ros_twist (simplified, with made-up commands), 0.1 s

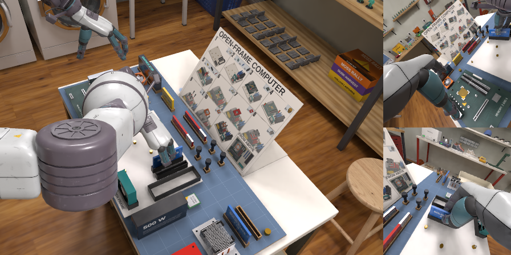R 755 -154 79, 24 -4 -97, 11 -99 7, 6, tips 22 44 153, 29 70 155, 6 70 155. L 678 250 178, 1 0 -100, -95 31 -1, 119, tips 22 14 152, 30 -130 154, 6 -130 154. Camera 501 -738 926, 33 58 -75, 91 -41 8

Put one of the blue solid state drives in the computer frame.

right_twist: {linear: {x: 0.000, y: 0.000, z: 0.000}, angular: {x: 0.00, y: 0.00, z: 0.00}}
right_gripper: {position: 0.017}
right_thumb: {thumb_x: 0.000, thumb_y: -0.042, thumb_z: 0.001}
right_index: {index_x: 0.000, index_y: 0.063, index_z: 0.001}
right_middle: {middle_x: 0.000, middle_y: 0.053, middle_z: 0.001}
left_twist: {linear: {x: 0.000, y: 0.000, z: 0.000}, angular: {x: 0.00, y: 0.00, z: 0.00}}
left_gripper: {position: 0.119}
left_thumb: {thumb_x: 0.000, thumb_y: 0.000, thumb_z: 0.000}
left_index: {index_x: 0.000, index_y: 0.000, index_z: 0.000}
left_middle: {middle_x: 0.000, middle_y: 0.000, middle_z: 0.000}
